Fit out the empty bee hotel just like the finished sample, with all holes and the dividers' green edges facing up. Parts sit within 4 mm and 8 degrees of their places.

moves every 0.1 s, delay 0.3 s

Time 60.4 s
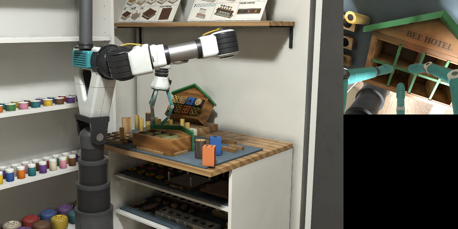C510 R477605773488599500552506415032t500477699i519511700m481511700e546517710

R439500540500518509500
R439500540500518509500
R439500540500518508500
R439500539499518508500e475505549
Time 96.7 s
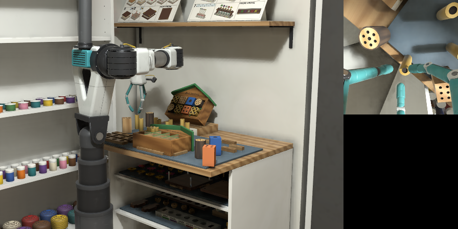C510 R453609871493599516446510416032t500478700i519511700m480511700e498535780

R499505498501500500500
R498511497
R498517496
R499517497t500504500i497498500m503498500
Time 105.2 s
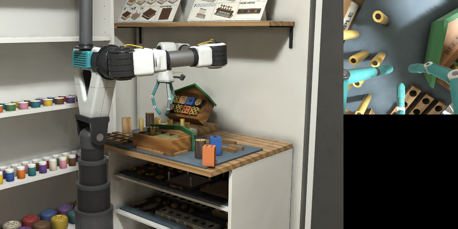C510 R491602815498600502435500424032t500478699i519511700m481511700e537530740

hold
hold
R499500500
hold
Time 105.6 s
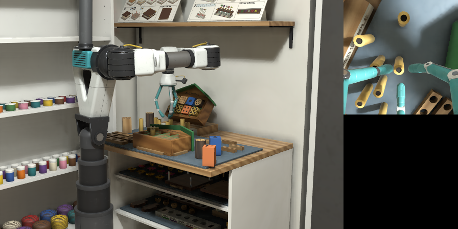C510 R493608824499600499433499426032t500478699i519511700m481511700e534533746

hold
hold
R498505501
R497511502
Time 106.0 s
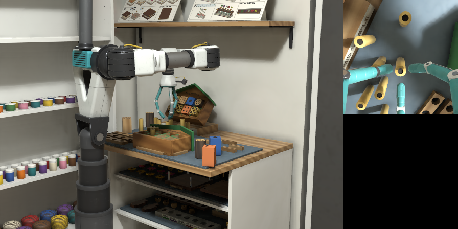C510 R494609824500600500432500426032t500478699i519511700m481511700e534533746

R497516501
R498517501t500502500i497499500m503498500
R499513501t500504500i496498500m505497500
Rt500504500i496497500
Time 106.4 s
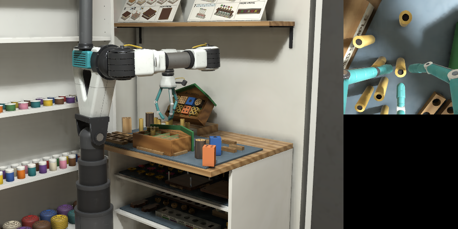C510 R493611825500600500432500426032t500478699i519511700m481511700e534534746

Rt500504500i496497500m505497500
R498501500t500504500i496497500m505497500
Rt500504500i495498500m505497500
Rt500501500i497499499m503498499
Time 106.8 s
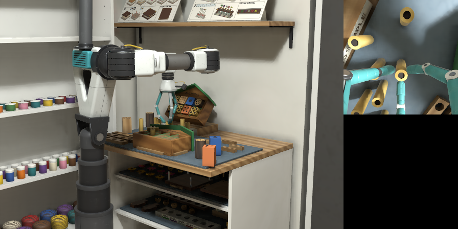C510 R493615825500600500432500426022t500482699i515508700m486508700e534536746

Rt500505498i492496496m508495496
Rt500509496i487493494m513492494
Rt500511496i486492494m515492494
Rt500510497i486492495
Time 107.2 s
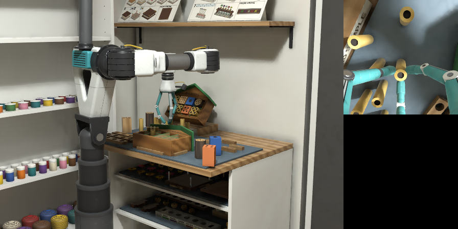C510 R493615825500600500432500426019t500483699i514508700m487507700e534536746

R499495500
R499489500
R498476499500499500500
R498461497500497500500
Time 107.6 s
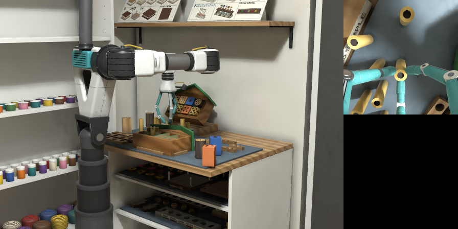C510 R493615825500600500432500426017t500485699i513507699m488507699e534536746

R496449489500495500500
R493444476500493500500
R489450461500492500500
R486461447500491500500
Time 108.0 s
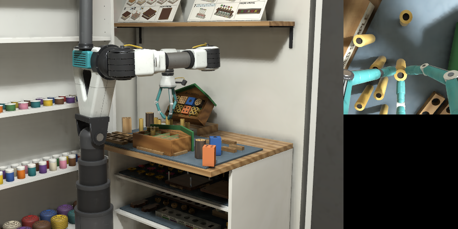C510 R493605824500600500434500425017t500484699i513507699m488507699e534531745

R484474437499491499500
R482486431499491500500
R482493429499491500500
R481498428499491500500
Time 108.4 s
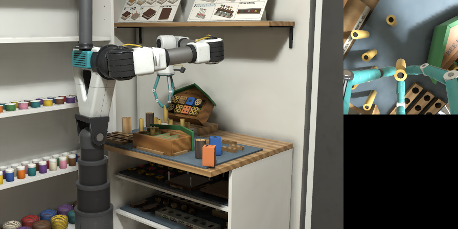C510 R490592810500600501441501419017t500485699i513507699m488507699e539524735

R481499428498491500500e513499456
R481500429498491500500e512500455
R482500431498491500500e509498457
R483501434499491500500
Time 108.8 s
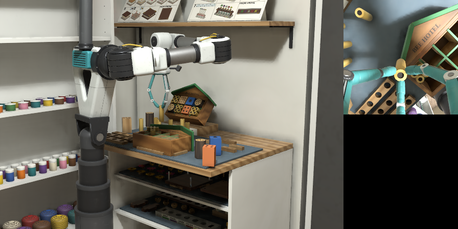C510 R485590787500600501450501414017t500485699i513507699m488507699e544524722

R485503444499493500500
R488505460499495500500
R492505476
hold
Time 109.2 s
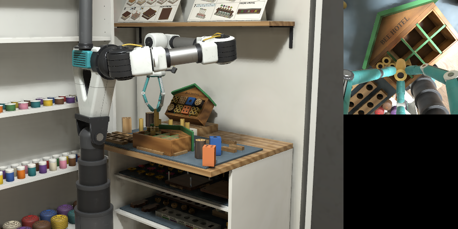C510 R480591766501600501458501409017t500485699i513507699m488507699e547523709

R497501496499499500500
hold
hold
hold
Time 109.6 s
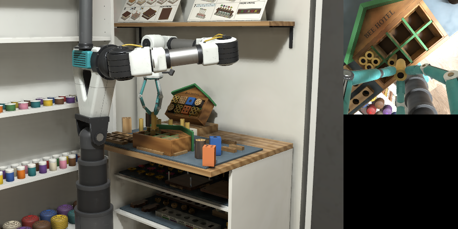C510 R479592760501600500460500408017t500485699i513507699m488507699e547524706

R498505500
R498511499
R498521499
R499528500
R501533501
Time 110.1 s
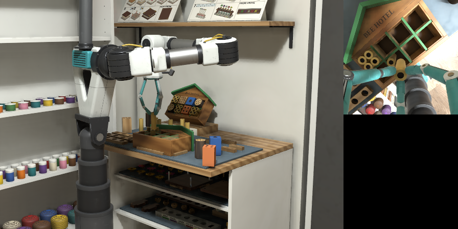C510 R478593760501600500461500408017t500485699i513507699m488507699e547525706

R504534502
R507532505
R508528507
R505523506
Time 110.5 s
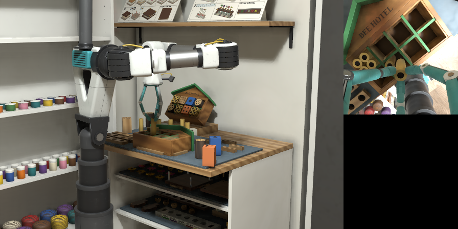C510 R479602760501600499461500408017t500485699i513507699m488507699e548531706

R502517504t500507498i490493497m511495496
R500511501t500502499i497498499m504498499
R499506500t500499500i500501500m499500500
Rt500499500i501501500m498500500
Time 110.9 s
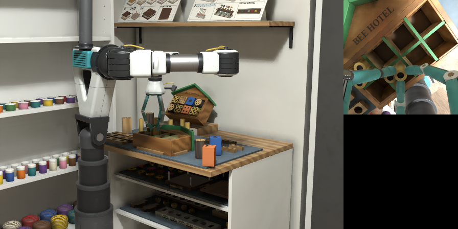C510 R481611761500600499461500408017t500485699i513507699m488507699e548536705

Rt500498500m498501500
Rt500498500i502501500m498501500
Rt500498500
Rm497502500
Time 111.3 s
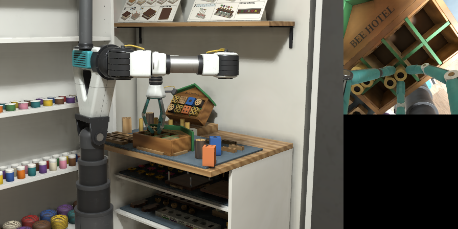C510 R482613761501600500461500408021t500483699i515508700m486508700e548537705

Ri501501500
Rt500499501
R498493501
R499486501
R501473504
R505464510e500477497
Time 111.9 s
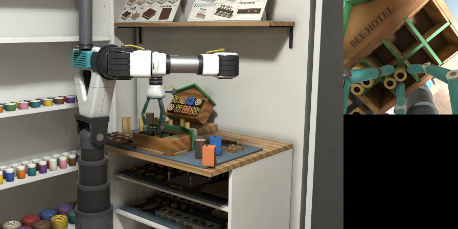C510 R482613761501600500461500408027t500480699i517510700m483510700e548537705

R515467524
R525477540t500498500i502501500m498501500
R532488551500500501500
R536495557
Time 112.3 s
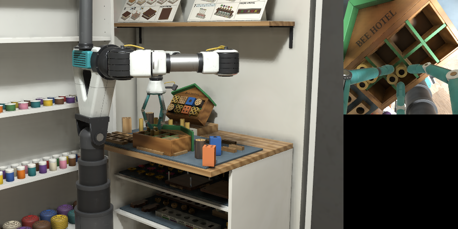C510 R483605763501600500461500408028t500480700i517510700m482510700e548531705

R537498558
R538499559
R538499559
R538500559501499499500e494500528
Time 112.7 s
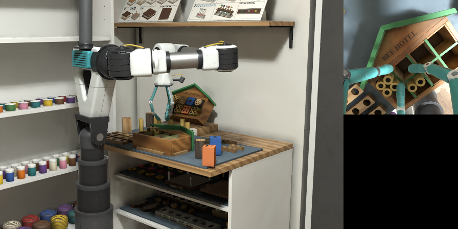C510 R492601779499600499461499408032t500478700i519511700m481511700e547531711

R538500558e492498531
R537501558
R534508553
R529516545
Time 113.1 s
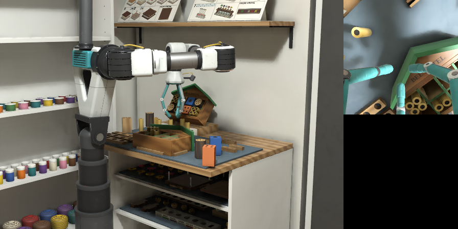C510 R505602797499600499461499408032t500478700i519511700m481511700e545531721

R519521530
R511520517
R503513507501500500500
hold
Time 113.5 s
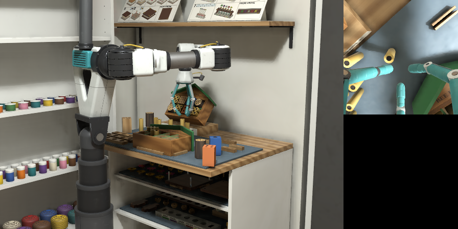C510 R515605814499600499462499408032t500478700i519511700m481511700e542533730

R499502501
hold
hold
hold
